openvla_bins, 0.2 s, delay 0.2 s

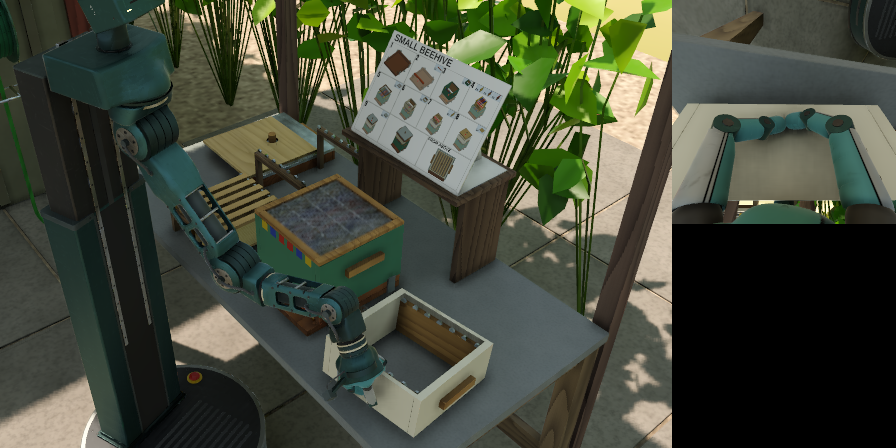R 66 360 1662, 17 65 74, -31 -68 66, 17, tips 0 -7 143, 9 5 146, -29 17 153. Base. Camera 1360, 1 -80 -61

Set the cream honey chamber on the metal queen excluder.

128 123 124 128 128 128 4 128 128 128 128 128 128 128 128 128 128 128 128
